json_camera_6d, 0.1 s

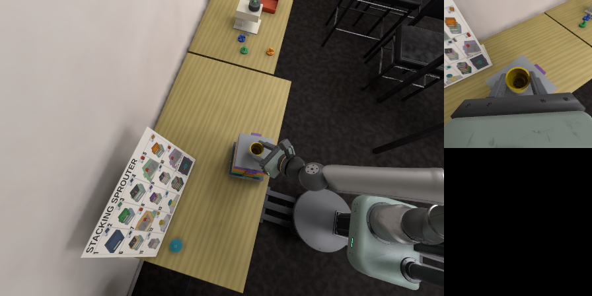R 122 5 718, -57 -33 75, 70 -68 24, 48. Base. Camera 906, 4 -29 -96
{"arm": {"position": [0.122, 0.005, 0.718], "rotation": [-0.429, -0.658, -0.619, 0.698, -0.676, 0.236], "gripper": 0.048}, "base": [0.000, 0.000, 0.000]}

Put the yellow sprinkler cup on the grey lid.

{"arm": {"position": [0.122, 0.005, 0.719], "rotation": [-0.429, -0.660, -0.617, 0.698, -0.676, 0.238], "gripper": 0.064}, "base": [0.000, 0.000, 0.000]}
